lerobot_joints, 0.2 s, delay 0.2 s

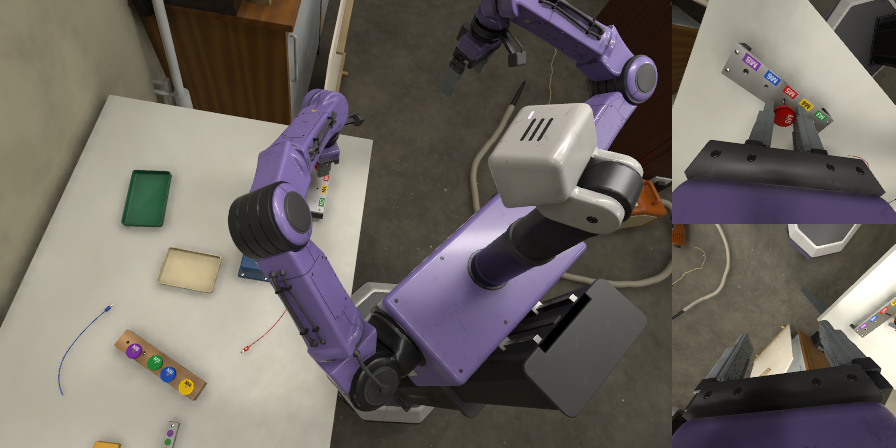R joints 155 77 58 118 -4 -146 101, 367 -337 269, 0 0 -100, 0 100 0, 94. L joints 132 2 49 91 -22 -72 148, 470 -19 92, 0 0 -100, -93 38 0, 29. Torso joints 649. Base. Camera 110 334 949, 24 -30 -92, -66 -75 7
{"right_j1.pos": 155.4, "right_j2.pos": 76.6, "right_j3.pos": 57.9, "right_j4.pos": 117.6, "right_j5.pos": -3.9, "right_j6.pos": -145.9, "right_j7.pos": 100.7, "right_grip.pos": 100, "left_j1.pos": 131.6, "left_j2.pos": 2.0, "left_j3.pos": 49.2, "left_j4.pos": 90.9, "left_j5.pos": -21.6, "left_j6.pos": -72.2, "left_j7.pos": 147.5, "left_grip.pos": 31, "t1.pos": 648.7, "forward.pos": 0.0, "left.pos": 0.0, "turn_left.pos": 0.0}

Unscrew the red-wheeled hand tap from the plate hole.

{"right_j1.pos": 155.3, "right_j2.pos": 76.7, "right_j3.pos": 57.9, "right_j4.pos": 117.6, "right_j5.pos": -4.0, "right_j6.pos": -145.9, "right_j7.pos": 100.7, "right_grip.pos": 100, "left_j1.pos": 131.2, "left_j2.pos": 2.5, "left_j3.pos": 49.9, "left_j4.pos": 90.8, "left_j5.pos": -22.2, "left_j6.pos": -72.9, "left_j7.pos": 145.3, "left_grip.pos": 42, "t1.pos": 648.8, "forward.pos": 0.0, "left.pos": 0.0, "turn_left.pos": 0.0}
